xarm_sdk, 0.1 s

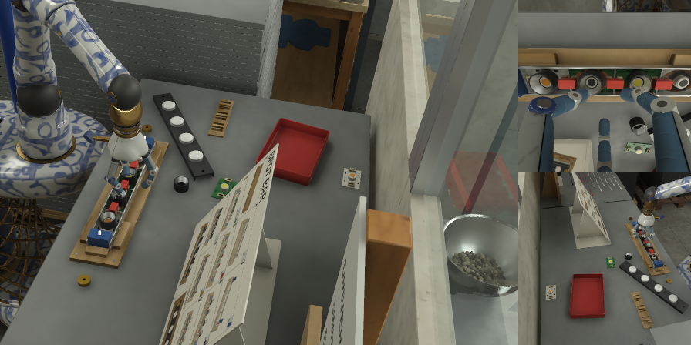R 355 -237 76, 1 0 -100, 55 83 0, 54, tips 0 -35 147, 30 17 147, -30 17 147. Base. Camera 653 -1353 1110, 0 76 -65, 99 8 10
arm.set_servo_cartesian([354.6, -237.4, 76.1, 179.9, 0.6, 146.4])
arm.set_gripper_position(321)
arm.move_thumb(0.0, -34.7, 146.8)
arm.move_index(30.2, 17.1, 146.9)
arm.move_middle(-30.4, 17.2, 146.6)
base.move(0.0, 0.0, 0.0)

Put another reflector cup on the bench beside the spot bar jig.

arm.set_servo_cartesian([335.8, -254.7, 68.9, 180.2, 0.4, 146.4])
arm.set_gripper_position(322)
arm.move_thumb(0.0, -34.8, 146.8)
arm.move_index(30.4, 17.1, 146.9)
arm.move_middle(-30.6, 17.2, 146.6)
base.move(-0.1, -0.1, 0.0)
